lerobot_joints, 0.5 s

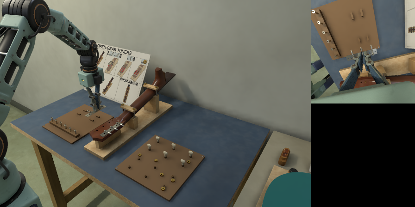R joints -26 44 4 83 -4 53 -65, 534 278 97, 1 0 -100, 99 10 1, 5. Torso joints 406. Base. Camera -5 -602 672, 64 59 -50, 67 -74 -2
{"j1.pos": -26.1, "j2.pos": 43.7, "j3.pos": 4.2, "j4.pos": 83.2, "j5.pos": -3.7, "j6.pos": 52.8, "j7.pos": -64.5, "grip.pos": 4, "t1.pos": 405.8, "forward.pos": 0.0, "left.pos": 0.0, "turn_left.pos": 0.0}

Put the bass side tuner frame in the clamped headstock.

{"j1.pos": -17.5, "j2.pos": 29.2, "j3.pos": 4.9, "j4.pos": 100.5, "j5.pos": -3.0, "j6.pos": 49.9, "j7.pos": -72.2, "grip.pos": 0, "t1.pos": 405.8, "forward.pos": 0.0, "left.pos": 0.1, "turn_left.pos": 0.0}
